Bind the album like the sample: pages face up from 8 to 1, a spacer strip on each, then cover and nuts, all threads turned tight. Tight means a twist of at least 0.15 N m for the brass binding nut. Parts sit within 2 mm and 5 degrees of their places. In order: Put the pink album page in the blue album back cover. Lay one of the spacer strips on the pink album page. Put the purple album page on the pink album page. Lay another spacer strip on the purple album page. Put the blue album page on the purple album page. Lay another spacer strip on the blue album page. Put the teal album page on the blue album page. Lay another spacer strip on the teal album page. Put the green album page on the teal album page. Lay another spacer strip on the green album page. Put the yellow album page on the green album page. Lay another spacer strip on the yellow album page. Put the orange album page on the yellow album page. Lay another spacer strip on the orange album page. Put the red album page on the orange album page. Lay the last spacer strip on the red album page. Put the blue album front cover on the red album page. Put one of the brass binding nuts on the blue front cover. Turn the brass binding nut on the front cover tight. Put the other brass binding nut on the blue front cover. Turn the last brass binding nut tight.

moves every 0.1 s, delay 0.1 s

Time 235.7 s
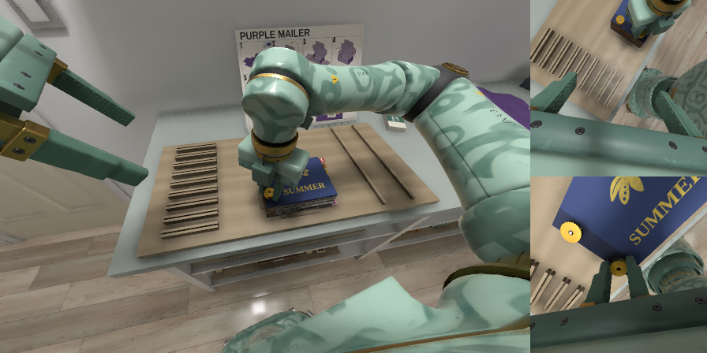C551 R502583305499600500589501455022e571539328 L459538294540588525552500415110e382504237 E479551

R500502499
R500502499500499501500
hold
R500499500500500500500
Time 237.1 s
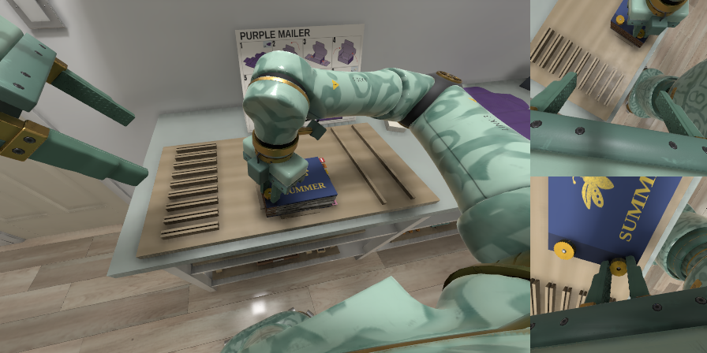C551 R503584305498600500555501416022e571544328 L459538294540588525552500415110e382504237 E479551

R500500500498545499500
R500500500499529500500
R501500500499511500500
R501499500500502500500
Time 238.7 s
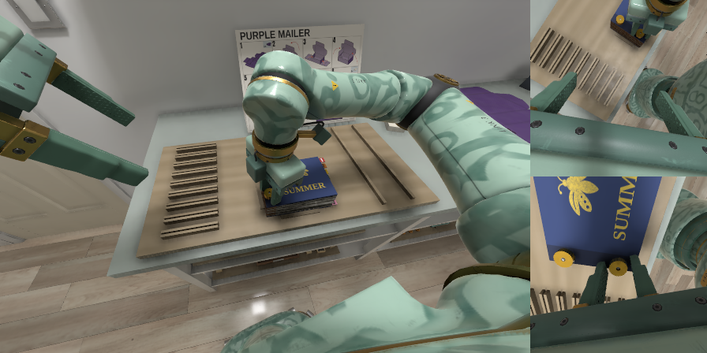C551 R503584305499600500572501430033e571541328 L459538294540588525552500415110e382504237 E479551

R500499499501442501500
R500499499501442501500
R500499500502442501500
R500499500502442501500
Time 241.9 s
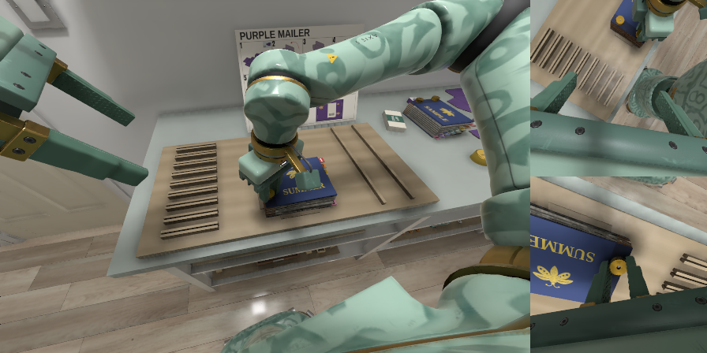C551 R503583305499600500421499438022e572517325 L459538294540588525552500415110e382504237 E479551

R501499500498556500500
R501499500498558499500
R501499500498558499500
R500499500498558500500
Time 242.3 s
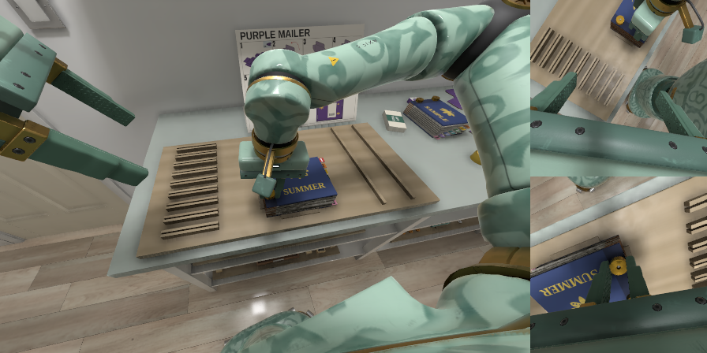C551 R503583305499600500401499515022e573520326 L459538294540588525552500415110e382504237 E479551

R501499499498558500500
R501499500498558499500e500505501
R501499500498558499500
R500499500498558499500
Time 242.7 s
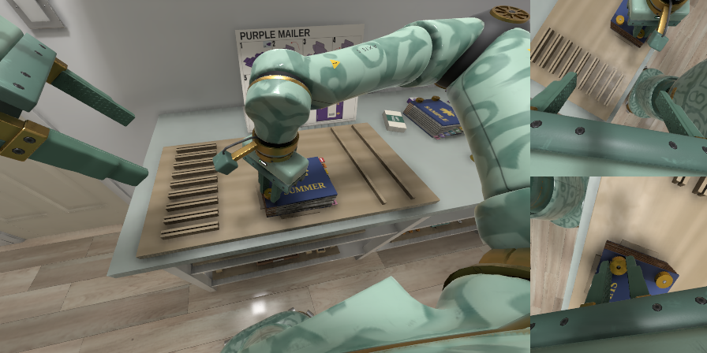C551 R503583305499600500445500584022e573523327 L459538294540588525552500415110e382504237 E479551

R501500500498558499500
R501500500498559499500
R501500499498559499500
R501500500498558499500
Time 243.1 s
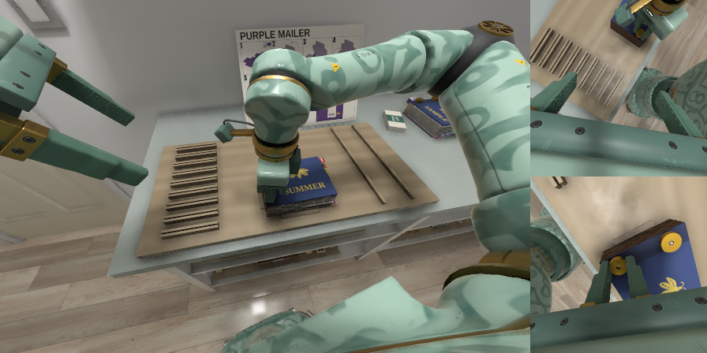C551 R503583305499600500526500597022e573527327 L459538294540588525552500415110e382504237 E479551

R501500500498558500500
R501499500497558500500
R501499500497558499500
R501500500498558499500
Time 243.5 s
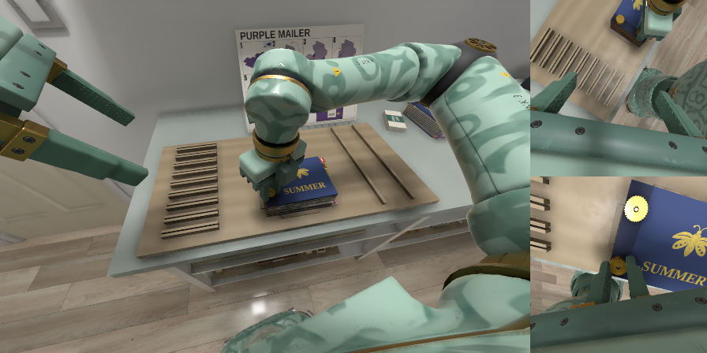C551 R503583305499600499589502546022e573532328 L459538294540588525552500415110e382504237 E479551

R501500500498558499500
R501500500498558499500
R501500500498559499500
R501500500498559499500
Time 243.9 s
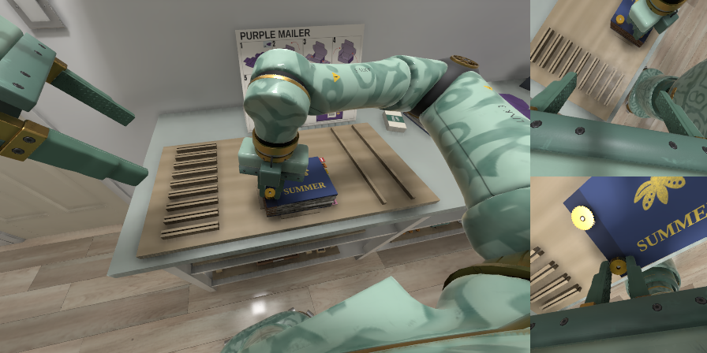C551 R503583305499600499593501465022e572538328 L459538294540588525552500415110e382504237 E479551

R501499500498558499500
R502499500498558499500
R502500500498558499500
R502500500498554499500
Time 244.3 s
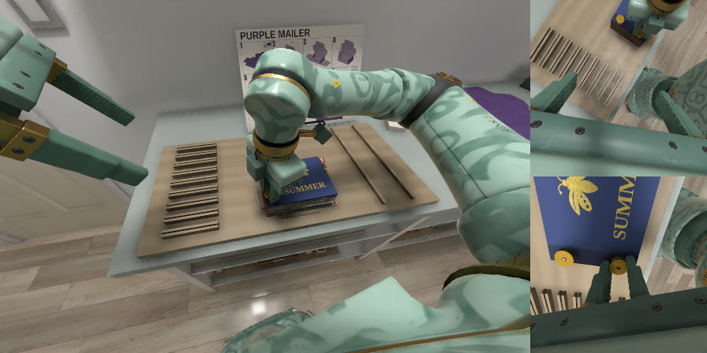C551 R503583305498600500536500407022e571544328 L459538294540588525552500415110e382504237 E479551

R502500500499535499500
R501500500499514499500
hold
hold
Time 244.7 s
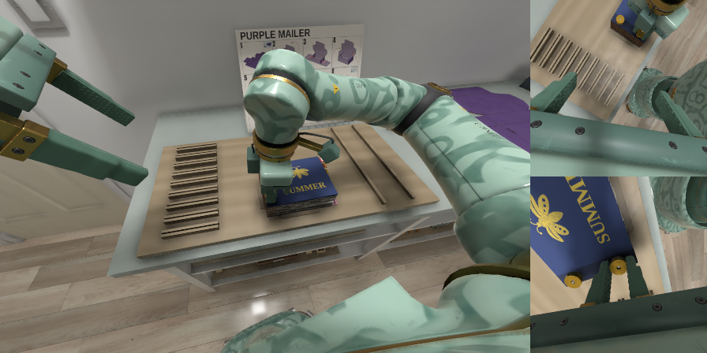C551 R503583305498600499505500400022e570546328 L459538294540588525552500415110e382504237 E479551

R501500500500500500500
hold
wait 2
R501499500500499500511
hold
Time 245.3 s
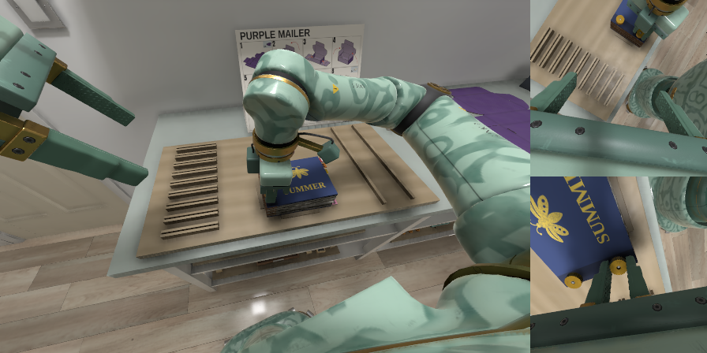C551 R503583305498600500505500400022e570547328 L459538294540588525552500415110e382504237 E479551

hold
R500500499
R500500499500498500500
R500500500501480500500
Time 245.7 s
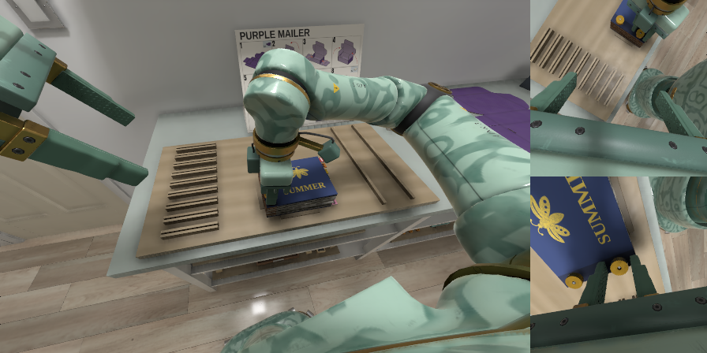C551 R503583305498600500505500400033e570546328 L459538294540588525552500415110e382504237 E479551

R501499500501458500500
R501499500501445500500
R500499499502443501500
R500499499502442501500
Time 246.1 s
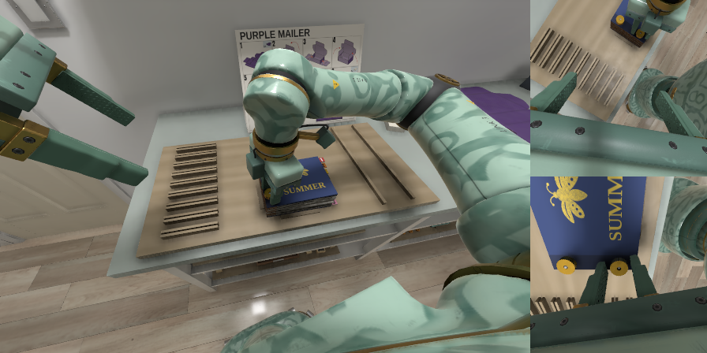C551 R503583305499600499560500420033e572541328 L459538294540588525552500415110e382504237 E479551

R500499499502442501500
R500499500502442501500
R500500500502442501500
R500500499501442501500
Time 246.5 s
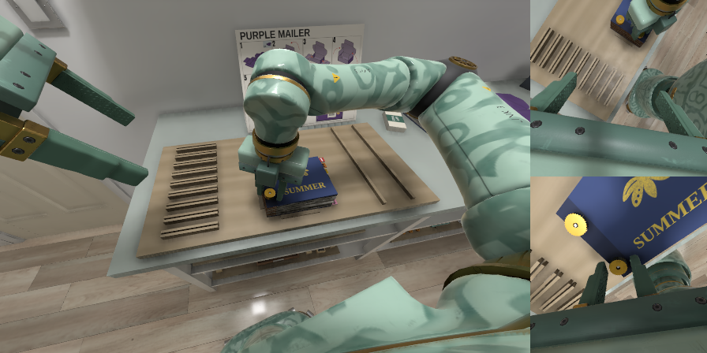C551 R503583305499600500600501491033e572535328 L459538294540588525552500415110e382504237 E479551

R500499499501442501500
R500499500502442501500
R500499500502442501500
R500499499502442501500
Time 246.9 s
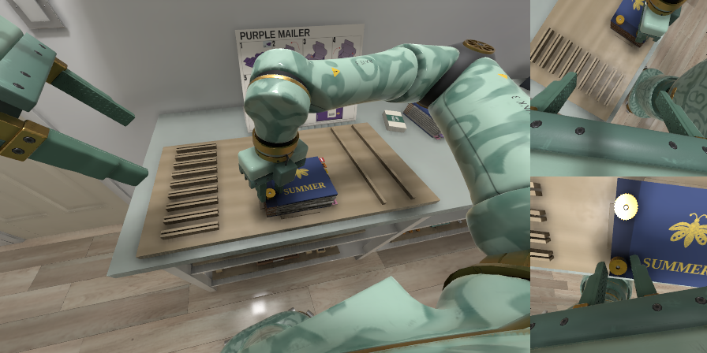C551 R503583305499600500573501568033e573530327 L459538294540588525552500415110e382504237 E479551

R500500499502442501500
R500500499502442501500
R500499500502442501500
R500499499501442501500
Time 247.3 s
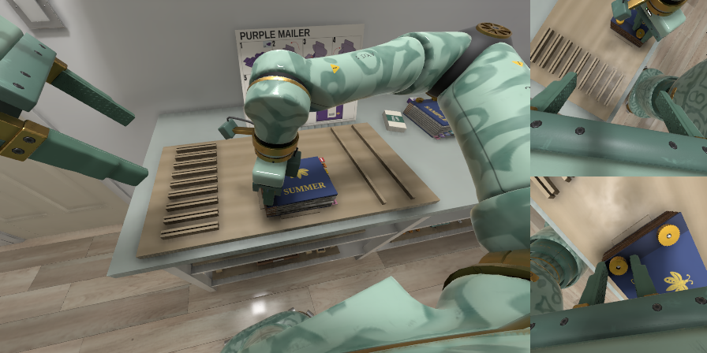C551 R503583305499600500498500600033e573525327 L459538294540588525552500415110e382504237 E479551

R500499499501442501500
R500500499502442501500
R500500500502442501500
R500499500502442501500
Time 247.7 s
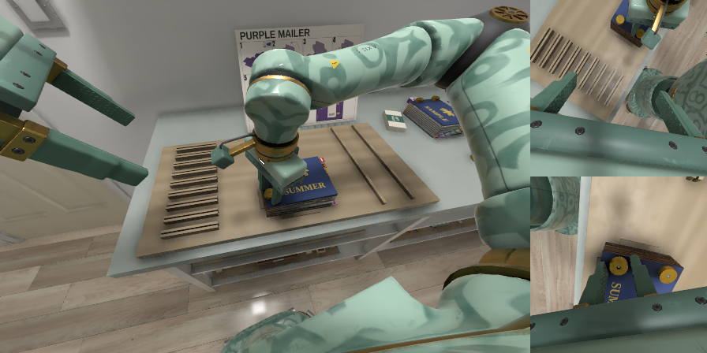C551 R503584305499600500424499566033e573521326 L459538294540588525552500415110e382504237 E479551

R500499500502442501500
R500499499502442501500
R500500499502442501500
R500500499502442501500
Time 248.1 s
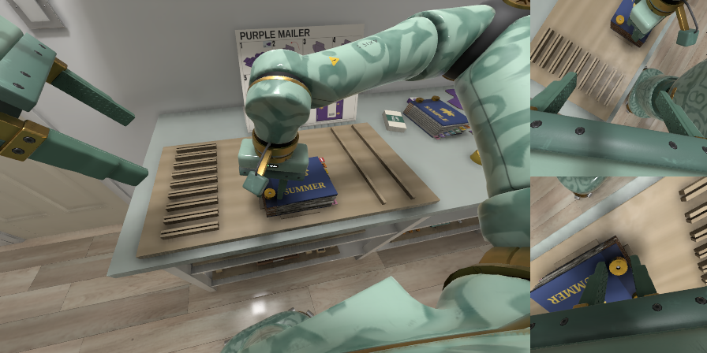C551 R503583305499600500401499488033e573518325 L459538294540588525552500415110e382504237 E479551

R500500499502443501500
R500499500501461500500
R500499500501483500500
hold
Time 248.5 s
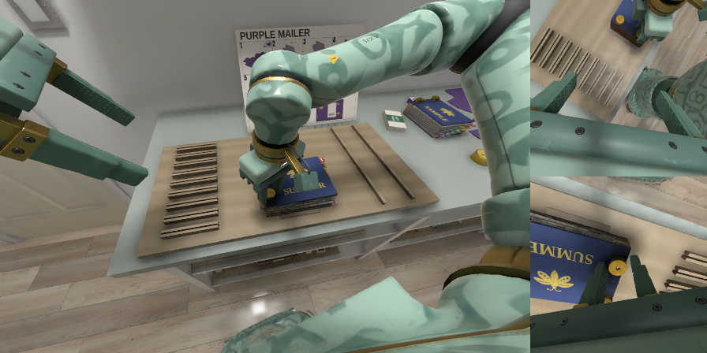C551 R503583305499600499429499430033e573516325 L459538294540588525552500415110e382504237 E479551

hold
R500499499500500500468
hold
hold
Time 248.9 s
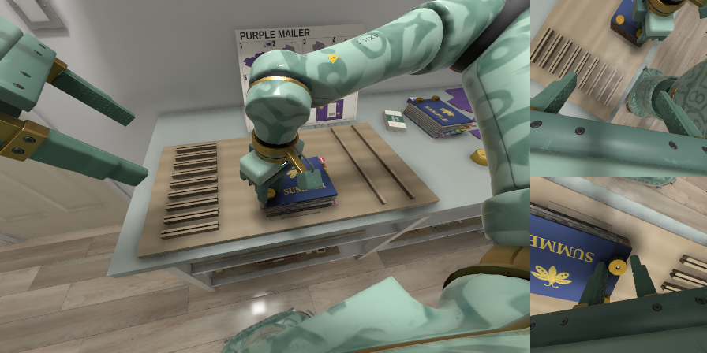C551 R503583305499600500430499429022e572516325 L459538294540588525552500415110e382504237 E479551

hold
R500500500500502500500
R501500500499519500500
R501500500498541499500
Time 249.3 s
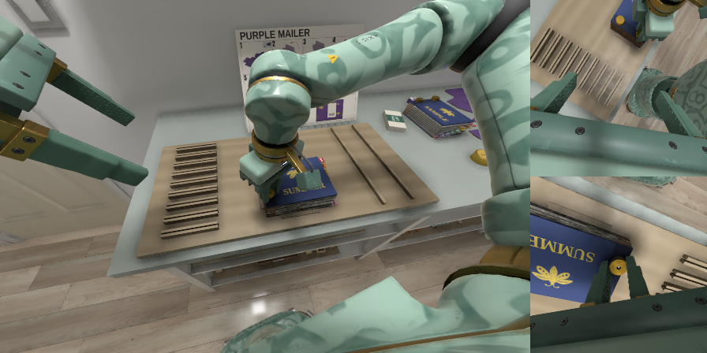C551 R503583305499600500423499436022e573517325 L459538294540588525552500415110e382504237 E479551

R501500500498555499500e500504501
R501500500498558499500
R501500500498558500500
R502500500498558499500
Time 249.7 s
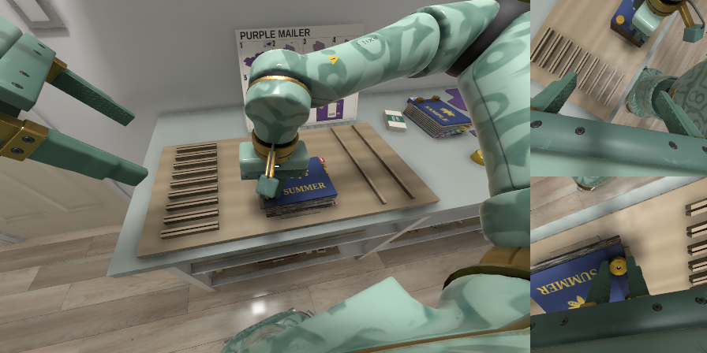C551 R503583305499600499401499511022e573519325 L459538294540588525552500415110e382504237 E479551

R502500500498558499500
R501500500498559499500
R501500500498559499500
R501500500498558499500
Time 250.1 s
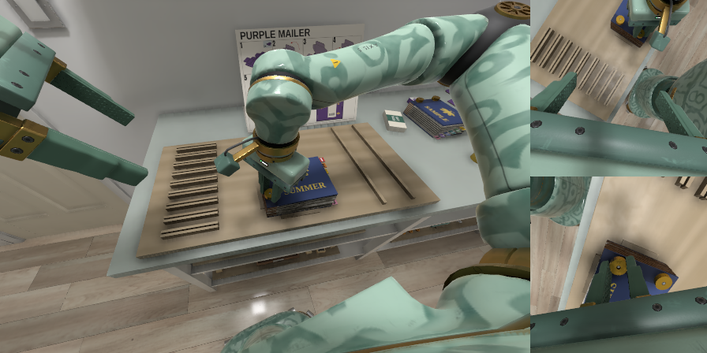C551 R503583305498600499442500581022e573523326 L459538294540588525552500415110e382504237 E479551

R501500500498558499500
R501500500498558499500
R501500500498558499500
R501500500498558499500
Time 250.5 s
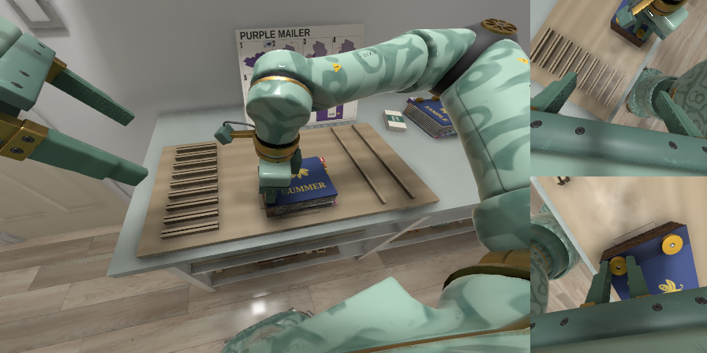C551 R503583305498600500521500598022e573527327 L459538294540588525552500415110e382504237 E479551

R501500500497558499500
R501500500497558499500
R501500500498558499500
R501500500498559499500
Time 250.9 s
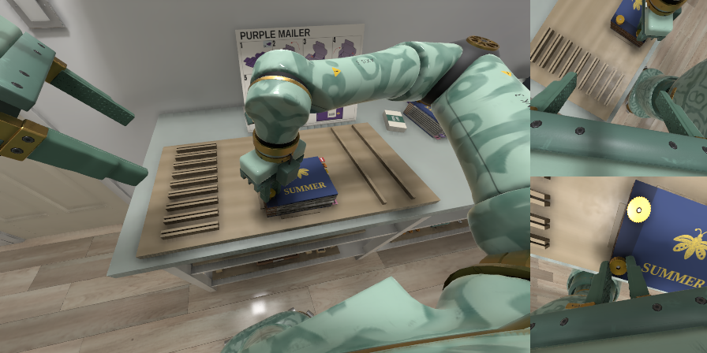C551 R503583305499600500587501550022e573532328 L459538294540588525552500415110e382504237 E479551

R502499500498559499500
R502500500498558499500
R502500500498558499500
R502500500498558499500
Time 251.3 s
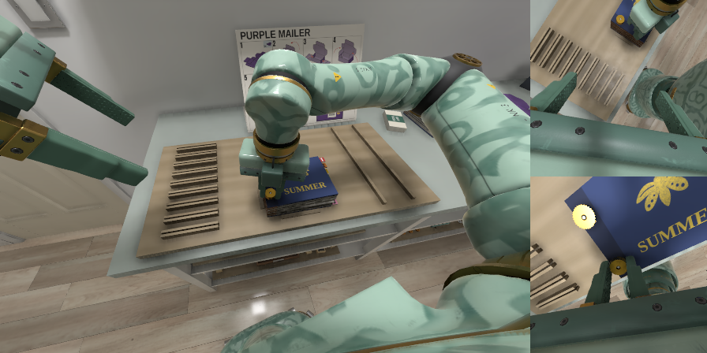C551 R503583305498600500595501469022e573537328 L459538294540588525552500415110e382504237 E479551

R502500500498558499500
R502500500498558499500
R502500500498558499500
R503500501498557498500
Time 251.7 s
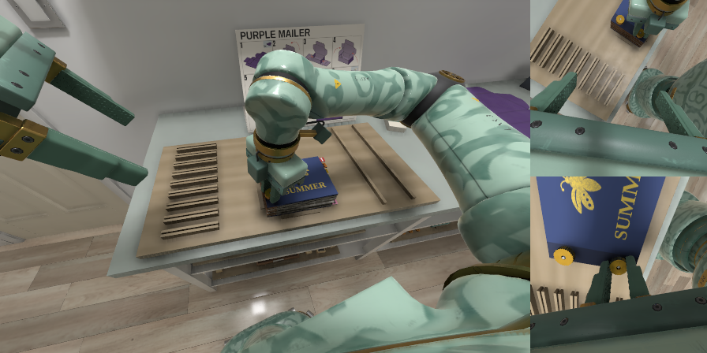C551 R503583305498600500540501409022e572543328 L459538294540588525552500415110e382504237 E479551

R503500500498540498500
R502500500499518499500
hold
hold
